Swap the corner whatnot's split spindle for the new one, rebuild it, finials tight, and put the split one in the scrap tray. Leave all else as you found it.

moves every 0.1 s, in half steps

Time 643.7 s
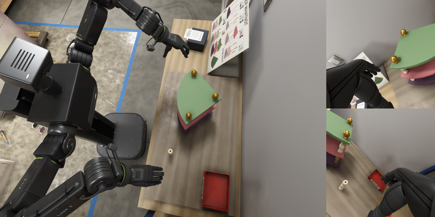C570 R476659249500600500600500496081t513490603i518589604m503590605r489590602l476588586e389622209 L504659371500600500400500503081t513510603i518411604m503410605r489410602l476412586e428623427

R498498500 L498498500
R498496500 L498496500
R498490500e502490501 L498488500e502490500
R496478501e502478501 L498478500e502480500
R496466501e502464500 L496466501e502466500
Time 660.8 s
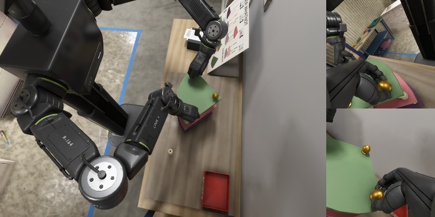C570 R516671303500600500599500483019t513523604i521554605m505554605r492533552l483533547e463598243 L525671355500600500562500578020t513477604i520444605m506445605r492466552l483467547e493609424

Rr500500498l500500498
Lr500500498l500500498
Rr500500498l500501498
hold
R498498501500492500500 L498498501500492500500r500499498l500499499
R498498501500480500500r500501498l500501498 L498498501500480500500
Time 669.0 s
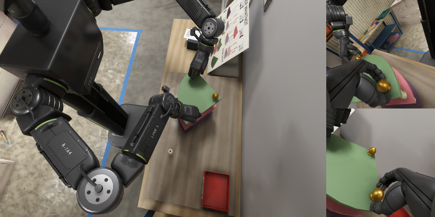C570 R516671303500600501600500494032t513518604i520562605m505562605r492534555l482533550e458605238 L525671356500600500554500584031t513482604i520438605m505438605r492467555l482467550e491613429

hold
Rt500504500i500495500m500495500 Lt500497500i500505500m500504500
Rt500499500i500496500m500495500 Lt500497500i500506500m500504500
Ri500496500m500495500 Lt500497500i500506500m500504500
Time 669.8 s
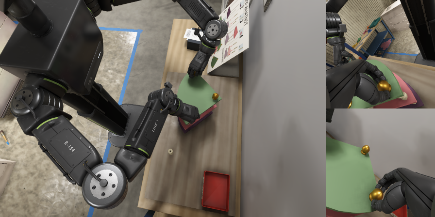C570 R516671303501600500599499483021t512522604i520556605m505555605r492534554l482533549e461606241 L525671356500600500562500578021t513477604i520444606m505443605r492466555l482467550e492612426

R500500500500450500500t501511497m500495498r500500498l501500498 L498500499500450500500t501490497l501500498
R502500501498406501500t501511497i499493498m500494498r500500498l501500498 L497500497500406500500i499508498m500506499l501500498e470484564
R502500501499376502500r500500498 L497498497500374500500r500500498l501500498
R501500502500364500500r500500498l500500498 L499500496500364500500t501490497r500500498l500500498
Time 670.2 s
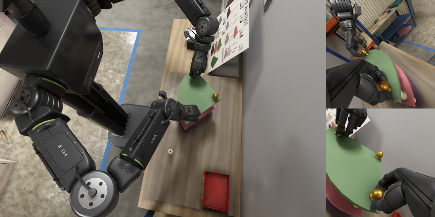C570 R516671303499600499595502531020t513523604i520555605m505554605r492534552l483533547e456604236 L525671355500600502518498598020t512477604i520445605m505444605r492467552l483467547e489610433

R502498501502372499500r500500498l500500498e484472488 L501498496498370501500t501489497r500500498l500500498e475444544
R505498503503382497500 L501498496498382499500
R507498502503388497500r500500498l500500498 L499498496496388499500r500500498l500500498e493466510
R505498503501384498500 L499498496498386499500
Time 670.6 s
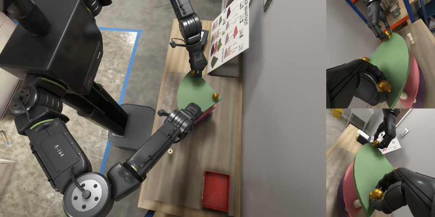C570 R516671303499600498562502579020t514522604i520555605m505554605r492534550l482533545e455601235 L525671355500600502460498592020t512478604i521446605m505445605r492467550l482467545e486602439

R503498503504378499500 L501498496498378499500
R499498504504366501500t497512497m500497499r500501498l500501499 L505498496498366499500t503488497r499499499l500499499
R497498505504360501500e564544571 L506498498497358497500e533530449
R497498505504388501500 L506496500497386497500
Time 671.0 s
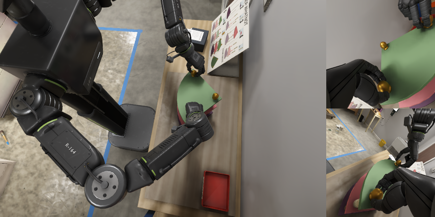C570 R517671303501600498497502600020t514522604i520555605m505553605r492535548l482534544e460611241 L525671355498600501411498545020t511478604i520447605m505445605r492466548l482466544e487606436

Rt497510497i500496499m500498499 L504496501499432496500t504490498i499504499m500503499r500499499
R499498502502508501500t499504499i500498500m500499500 L501498502499506498500t502496499i500502499m500501499
R496500499500572500500t501500500i500501500m500501500e465484458 L495500504502572499500t501500500i500499500m500499500r500501500
R493500498498618501500t501499500 L493502506502618499500t500501500i500498500r500501501
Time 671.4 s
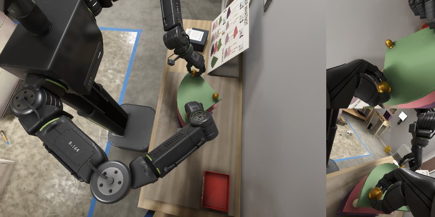C570 R517671304501600500483500599021t514522604i520557605m505554605r492535548l482534543e462611243 L525671355499600500405499532022t512480604i520447605m505445605r492466548l482466544e488606435

R493498498500636500500t501498500i499501500m500502500e460472453 L493500506500638500500t499501500i500497500m500498500e475460538
R492496500502634499500t500497500i499501500m500503500e461426463 L497498505498634499500t499502500i500497500m500497500e488454516
R492496500506622498500t500495500i500504500m500505500r500500501l500500501e476422482 L503494503495622497500t500504500i500496500m500495500l500500501
R490496503506612498500t499493500i500507500m500509500r500498502l500498502e487454489 L506494500495610497500t501506500i500491500m500492500r500500503l500500502e502520493
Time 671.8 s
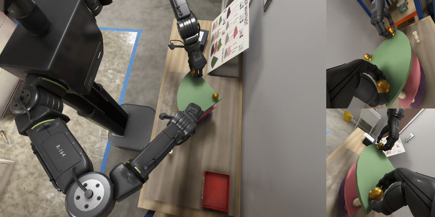C570 R517671303500600498559502581028t514518604i520560605m505558605r492535548l482534544e455601236 L525671356499600502458498591029t511482604i521441605m505440605r492466549l482466544e485601439

R491498505506616498500t499495500r500499505l500499504e492512492 L504496501498616499500i499491500m500493500l500501503
R495496504504630499500t499501500i500499500m500501500 L500496500498630501500t501499500i499499500m500501500r500501503l500500502
R502496501503642495500t499503500i500497500r500500503 L498496499496642501500m500503500r500499504l501502503
R506494500502646493500i500499500m500499500r500500504l500500503 L495496497494646502500t501498500i500502500m500501500r500499504l501500504
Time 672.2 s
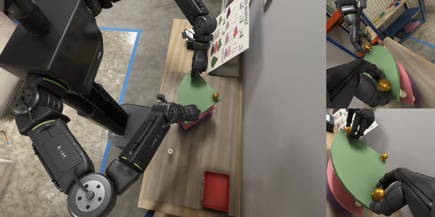C570 R516672303498600499597502524032t513517604i520561605m505561605r492534553l482533547e455604235 L525671356500600502526498597033t512483604i520438605m505438605r492467553l482467548e488609435

R506494498502614493500t499505500i500495500m500496500e547528547 L495496495494614502500t500495500i500505500m500504500r500499503
R502494499501572496500i500495500 L495498497496570501500i500505500m500505500
Rm500496500 L496498499498532501500
Rt500499500i500495500m501496500 Lt500497500i500505500m500505500
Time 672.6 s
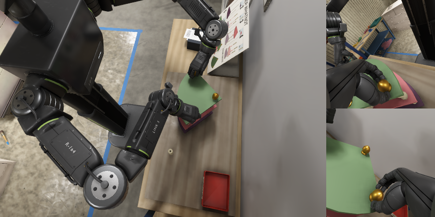C570 R516671303501600500599499484025t512520604i520557605m505558605r492534556l482533550e460607240 L525671356500600499562501579024t512479604i520442606m505442605r492466555l482467550e492613426

Ri500495500m501496500 Lt500497500i500506500m500505500
Ri500495500m500496500 Lt500497500i500506500m500505500
Ri500500499m500496500 Lt500499500i500502499m500501499
Rt500504500i500497499m500499500r500500499 Lt501495499i499503499m500503499r500500499l500500499
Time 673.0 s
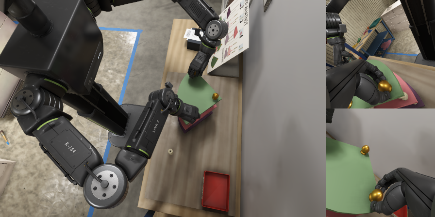C570 R517671303501600500599500483024t513519604i520555605m505554605r492534556l482533550e461607241 L525671355500600499562501578022t513478605i520444606m505444606r492466555l482467550e492613425

Rt501509499i499495499m500498499r500500498l501500499 Lt501490498i499505498m500505498r500500497l500500498
Rt501511498i499493499m500497499r500500497l501500498 Lt501489497i499507498m500506498
R498500501500484500500m500496498 L498498501502482499500t501489497i499508498m500507497l500500498
R499500502500440500500t501511498i499492498m500494498r500500497l501500498 L498498501502440499500t501489497i499508498r500500498l501500498
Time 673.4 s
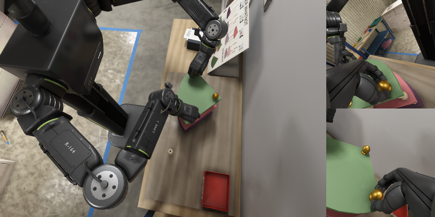C570 R516671303500600500599500484020t513521604i520554606m506554605r492534553l482533548e460607240 L525671355500600500561500579020t513477604i520444606m505444605r492466553l482467548e492613425

R501500502498398501500i499492498l500500498e464478462 L498498499502398499500r500500498e471482566
R499500504498368501500t501512497r500500498 L498498499499370498500r500500498l501500498
R499500504500362500500i499492498r500500498l500500498 L499498498498362499500
R501498504501368498500r500500498e490472493 L499498498496368499500m500506498r500500498l500500498e475442544
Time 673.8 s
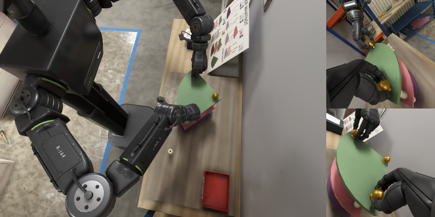C570 R516671304498600498585503553019t512522604i521554606m506554605r492533551l482533546e455603235 L525671355500600502495498600019t513477604i520445605m505446605r492466551l483467546e487609436

R505498503503380497500r500500498l500501498 L499498498496378499500e486452523
R505498503503384497500 L498498499496382501500
R503498503503380497500 L499498498498380501500t500488497m499504499r500499498l500499498
R500498506504372499500r499501499l500501499 L501498498498372499500
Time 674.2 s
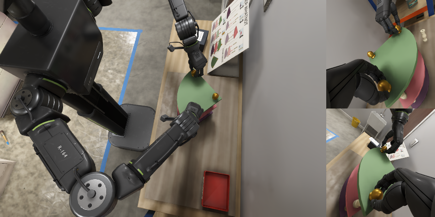C570 R517671304500600498536502593019t515521605i521553606m506553604r492533549l482534544e456605236 L525671355498600502435497576019t511477604i520445605m505445605r492466548l482466544e485603440

R497498505504362501500 L504498499497362497500
R497498505504368501500e559540569 L504496501496368495500
R499498504504404501500 L502496501498404494500t504488497m500505498r499499499l500499499
R499498502502460501500t498508498i499495498m500498499r500501499 L501498502499460496500t503492498i499504499m500503499l500499500
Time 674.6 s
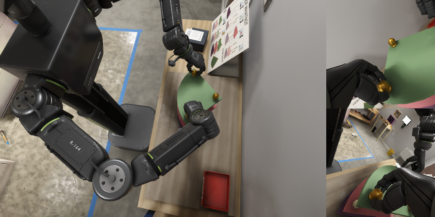C570 R517671304501600500472500596019t515521605i521553606m506552604r491534548l482535543e463612244 L525671355500600500402500522019t511478604i520446605m505446605r492465547l482465543e488608434

R498498499500534500500t499502500i500499500m500499500r501500500 L497500503502534499500t501498500i500501500m500501500r500500501l500500501e490492517
R495500497500592500500t500499500i500501500m500501500r500499500 L495500504501592502500t499500500i500499500m500499500r501501501l500501501
R495498495500628500500t500499500i500501500m500502500r500499500 L493500504501628502500t500501500i500498500m500498500l500501500
R495498495502638499500t501498500i499502500m500502500e458478456 L493500504500638500500t499501500i500498500m500497500e481456528
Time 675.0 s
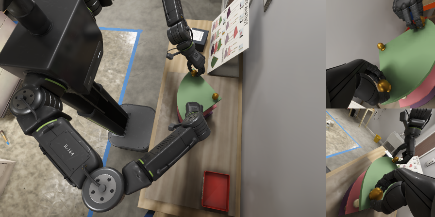C570 R517671303500600498517502598023t515520605i521556606m506555605r492534548l482535543e459610239 L525671356498600501422498563023t511479604i520443606m505444605r492466548l482466543e486606438

R493496498504634499500t500497500i499502500m500502500 L497496503498634499500t500503500i500498500m500497500
R492496500504626499500t500493500i499508499m500507500r500500501l500500501e478450479 L502494501495624497500t500506500i500494500m500493500r500500501l500500501e499474498
R490496503505624496500t499493500i499511499m500509500r500500503l500499503e489482489 L506492500495624497500t501507500i499492499m500491500r499500503l500500503
R493496506503630497500t498496500i499508499r500500506 L504494499496632499500t501505500i499492499m501492500l500501503
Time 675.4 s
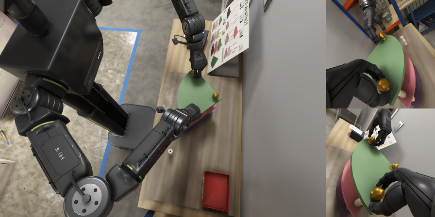C570 R515672303498600498577502564038t514514605i520565605m506562605r492534550l482534545e453604234 L525671357500600503481497598037t511485605i520436605m505435605r492466550l482466545e485601439

R499494504503642495500t498503500i500499500m500501500r500501504l501498503 L499494498496642499500t501499500i500501500m501501500r499499504l501501505e530582446
R505494503503648495500i500495500r500500503l501498503 L495496497494648502500t501497500i500504500r500500504
R506494500502626493500t499507500m499496500r500500503l500499504e551518550 L495496497494626502500t501493500m500505500r500501504l501500504
R504494499501584496500t500506500i500494500m500496501 L495498497496584501500i500505500m500505500r500501503l500500502
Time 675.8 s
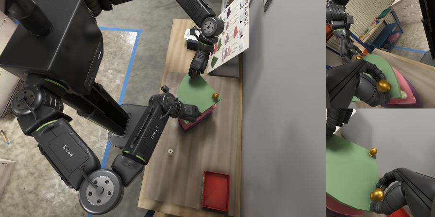C570 R516671304500600500600500495031t512518605i520562605m505561605r492534555l482532549e458609238 L525671356500600500553500585031t512481605i520438605m505438605r492466555l482467550e491612430

R499496498t500505500i500495500m500496500e527490528 Lt500495500i500505500m500505500
R496498499499516498500t500505500i500495500m500495500e511490511 Lt500496500i500505500m500505500
Rt500500499i500494500m500494500 Lt500496500i500505500m500505500
R496498501500502500500t500499500i500494500 Lt500496500i500505500m500506500
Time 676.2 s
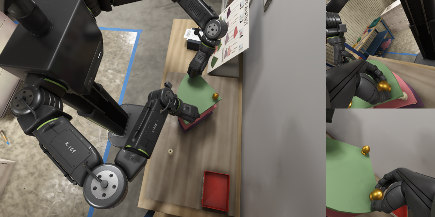C570 R516671303501600500599499483023t512521605i520556606m505556606r492534556l482532550e460607241 L525671356500600500562500578022t512478605i520444605m505443606r492466556l482467550e492613426

Rt500501500i500498500m500499500 Lt500501500i500505500m500500499
R498500501t501507499i499498499m500498499r500500499l501500499 Lt500496499i500501500m500502499
Rt501512497i499496498m500496498r500500498l501500498 Lt501491498i499503499m500504498r500500498l500500499
R496500501500492500500t501512497i499495498r500500497 L499498502500492500500t501487496i499505498m500507498l501500498
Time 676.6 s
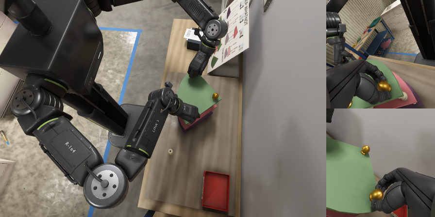C570 R516671303500600500599500483020t512522604i520555605m506555605r492534554l482532549e461607241 L525671356500600500562500578021t512477605i520444606m506443605r492466555l482467550e492613426

R498500501500454500500l501500498 L498498501500454500500t501489497r500500497
R500500500498410501500i499494499m499495498r500500498l501500498 L498498499500410500500l501500498e472484562
R501500502498376501500r500500498 L497498497500376500500r500500498l500500498
R501498502500362500500t501512497i499493498m500494498r500500498l500500498 L499498496500362500500t501489497m499507498r500500498l500500498
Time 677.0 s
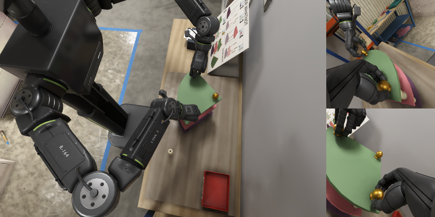C570 R516671303499600499596502529020t513523604i520555606m505555605r492534552l483532547e456605236 L525671356500600502520498598020t512477604i520445605m506444605r492466552l482467547e489611433

R502498501502366499500r500500498l500500498 L499498496498366501500r500500498l500500498e476448548
R504498501503376497500r500500498 L501498496496376499500i499506499r500500498
R504498501503382497500r500500498l500500498 L498498494496382499500m500505498r500500498l500499498
R503498503503380497500 L498498494496380499500
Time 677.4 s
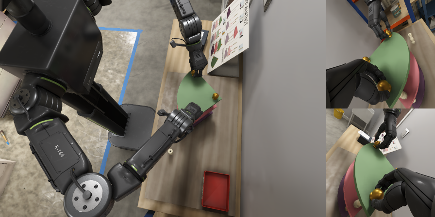C570 R516671303499600498554502584020t514522604i520555605m505554605r492533550l483533545e455602235 L525671355499600502453498588020t512477604i520445605m505445605r492467550l482466545e485604440

R501498504504372499500 L501498496498370499500
R499498504504360499500t498512497m500496499r500501498l500501499 L505498496497360497500t503488497r500499498l500499498
R499498502504360501500 L508496498497360497500
R499498502504396501500 L506496498496394495500
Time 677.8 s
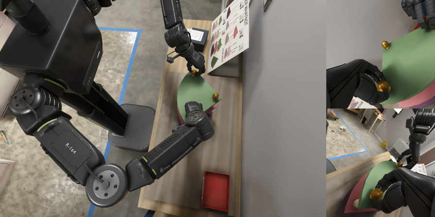C570 R517671304501600499484501599020t514522604i520555605m506554605r492534548l482533543e461611241 L525671355499600500406499534020t511477604i520446605m505444605r492466548l482465543e487607436

R499498502502446501500t498510498i499495499m500497499 L502496499499446496500t503490498i499503499m500504499
R498498501502522501500t500503500i500498500m500499500e490496486 L499500502501520498500t501497500i500501500m500501500e494494508
R496498499500582500500t501500500i500501500m500501500r500500501 L495500504502582499500t500501500i500499500m500499500r500500501l500500501
R495498497500624500500t501499500i500501500 L495500505502624501500t500501500i500498500m500498500
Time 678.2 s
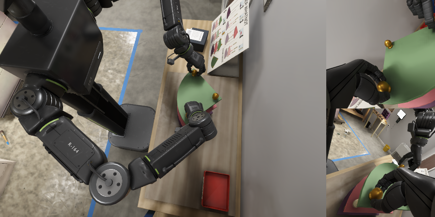C570 R517671304501600499494501600022t514522605i521557606m506555605r492534548l482533543e462612242 L525671355499600500410499543022t511479605i520445605m505444605r492466548l482465543e488608436

R495498495500638500500t500498500i499501500m500502500e449444444 L495500505501640502500t499501500i500497500m500497500e478454533
R495498497502636499500t500497500i500501500m500502500 L499496504498636501500t499502500i500497500
R492496500504626499500t500494500i499505500m500507500r500500501l500500501e475448478 L503494503495626497500t500505500i500494500m500495500r500500501
R490496503506622498500t499493500i499507499m500509500r500499504e481504483 L505492503495622497500t501507499i500491499m500493499r500500502l500500502
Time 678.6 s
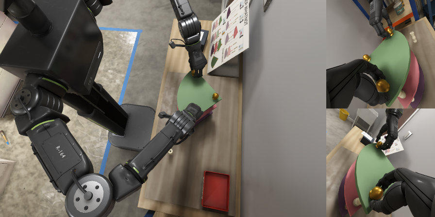C570 R516671303499600497563502578030t514518605i520561606m506560605r492534549l482533544e455603235 L525671356499600502462497593030t511482605i520440606m505439606r492466549l482465544e485602440

R493496504506630498500i499507499m500507500r500499503l500500503e494534493 L504494501495630497500t502506500i500493500r500499504l501502504e509528487
R499496502503640497500t499501500i500499500m500499500r500499503l500499503 L499496498496640501500t501500500i500501500m500501500r500500504l500501503
R504494501503648495500t499503500m500497500 L499494496494646502500t501497500m500504500r500500502l500500502e542560420
R504494501502634493500t499507500m500495500r499501504l500500504e551518548 L496494495495632504500t501494500m500504500r500501504l500501503
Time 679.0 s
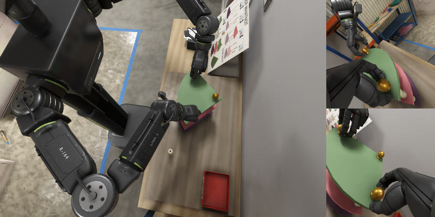C570 R516671303498600500599502514033t513517605i520562606m506561605r492533553l482533547e455608235 L526671356501600502535498594033t512483604i520438605m505438605r492466553l482466547e489608433

R502494501500594494500t499506500i500494500m500495500 L495496497495592504500t500494500i499506500m500505500
Rt499506500i500494500m500495500e529494529 L496500499498550501500i500506500m500505500
Rt500505500i500494500m500494500 Lt500496500i500506500
Rt500500499i500494500m500494500 Lt500496500i500501500m500505500
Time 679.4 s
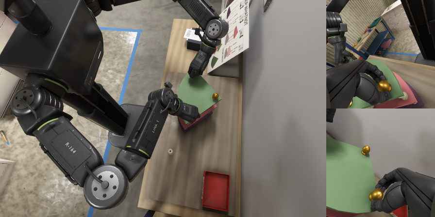C570 R516671303501600500599500484023t512521605i520556606m506556605r491534556l482533550e460608240 L525671356500600500562500579024t512478605i520443606m505442605r492466556l482468550e492612426

R498500501500502500500i500494500m500494500 Lt500496500m500505500
R500500500t501505499i500497499m500498499 L498498501500500500500t500499500i499503500m500501500
Rt501512498i499497498m499498498r500500498l500500499 Lt501495499i499506499m500502499r500500499l500499499
Rt502517497i499496498m499497498l501500498 Lt501491497i499508498m500504498r500500497l501500498
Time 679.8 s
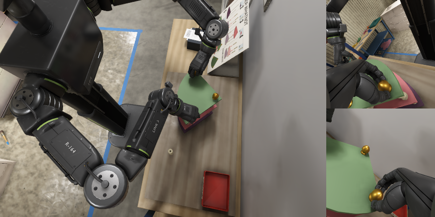C570 R516671303500600500599500483020t512521605i520555605m505554605r491534555l482533549e460608241 L525671356500600500562500578021t513477605i520444606m505443605r492466555l482467550e492612425

R496498501500496500500i499495498m499496498r500500497 L496500501500496500500i499506498
R500498500500462500500t502514496i499494498m500495498l501500498 L498500501500462500500t501492498m500503499l501500498
R502498501498418501500i499493498r500500498l500500498e468480467 L498500499502418499500r500500498l501500498e473486560
R502500501498380501500t501513496r500500498 L497498497500380500500i500505499r500500498
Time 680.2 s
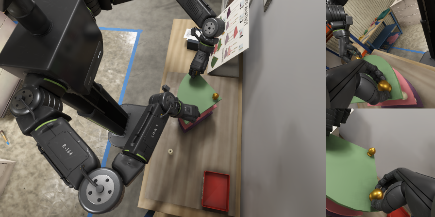C570 R516671303499600500600501507019t513522605i520555605m505554605r491534552l482533547e458607238 L525671356500600501541499591020t512477604i520444605m505444605r492466552l483467547e491612429

R501500504500362500500r500500498l500500498 L497498497500364500500t501491498m500503499r500500498l500500498e466452572
R501498504502364499500 L499498496498364499500t501489497i499506498m500504498r500500498l500500498
R503498503503376497500r500500498l500501498 L499498496496374499500r499500498
R505498503503384495500 L497498497496382499500r499500498l500499498e488462518
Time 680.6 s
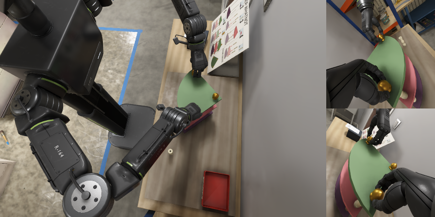C570 R516671304498600498569502572019t511523604i520555605m505554605r492534550l482534545e454601235 L525671356500600502469498595020t512478604i520445605m505445604r492467550l483467545e486603438

R505498503503382497500e516548514 L497498497496382501500t502488497m500503499r500499498e496482507
R502498506503376497500r500501498l500501498 L499498496496376501500i499505499r500499498
R500498506504366499500 L503498497498366499500
R497498505504358499500 L505496496497360497500
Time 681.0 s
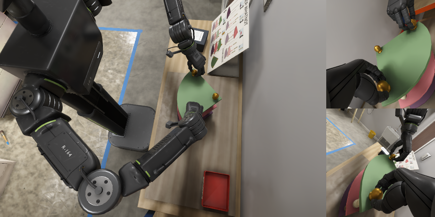C570 R517671304500600498518502598019t514522604i520555605m505553605r492535548l482535543e458609238 L525671355498600501422498563020t511477604i520445605m505444605r492466548l482466544e486603438

R497498505502384501500e556530567 L504496499498384494500
R497498503502428501500t498512497i499494499m500498499r500501499 Lt504490497r500499499
R496498501501500502500t499505499i499497500m500499500 L501498502499498498500t502495499i500502500m500502500
R495498497500566500500t500499500i500500499m500501500r500500501 L497498503500566500500t500499500i500499500m500499500r500501500
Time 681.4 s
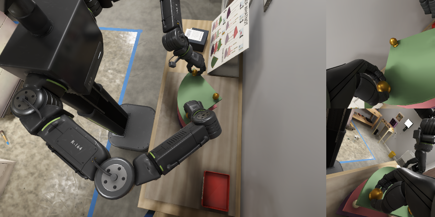C570 R517671304500600500475500597020t514522605i520555606m505553605r492536547l482535543e464612245 L526671355500600499403500525021t511478604i520446605m505444605r492465547l482466544e489606433

R493498496500610500500t500499500i500501500r500499501e445474439 L495498504502610499500t500501500i500498500r500501500e469476546
R493498496500630500500t500498500i500501500m500502500 L495498505500630500500t499501500i500497500m500497500
R493498498502630499500t501498500i500502500m500502500 L497498505500630500500t499502500i500498500m500497500
R493498498502626499500t500496500i500503500m500504500 L501498504498624499500t500504500i500497500m500496500
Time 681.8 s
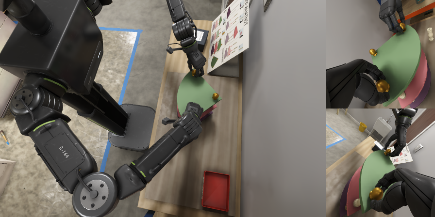C570 R516671303500600498542502591025t514520605i521558606m505556605r492534548l482535543e456607236 L524671356498600502441497581027t511480604i520442605m505439605r492466548l482466544e485602439

R492498500504620499500t500493500i499508499m500510500r500500503l500499503e481468483 L504496501497618497500t501507500i500492500m500493500r500500502l500501502e501524498
R492496502504624499500t499494500i499508499e489514491 L504496501496624499500i499491500m500493500r500500504l500501504e507534494
R495496504503634497500t499500500i499501500m500502500l501498505 L502496499496636501500t501500500i500499500m500501500
R501494504503644495500r500500502l500500503 L499494498494646502500t501498500e535564434
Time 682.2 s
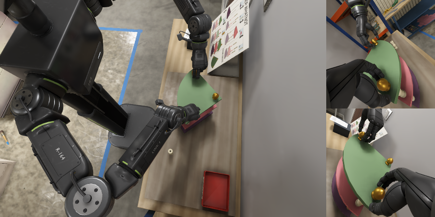C570 R515671303498600498585503552038t513514605i520565605m505564605r492534551l482534546e453605234 L525671357500600503495497600038t512485604i520434605m505434605r492466551l482467547e487605437

R504494501502646493500i500499500m500499500r500499504l501499504e548534547 L496494495494646502500i500502500m500501500r500500504l500500503
R504494501502614493500t499506500i500495500m500495500e551508550 L495496495494614502500t501495500i500505500m500504500
R502496499501572496500i500495500 L495498497496570501500i500505500m500505500
Rt500505500i500496500l500500501 Li500506500m500505500
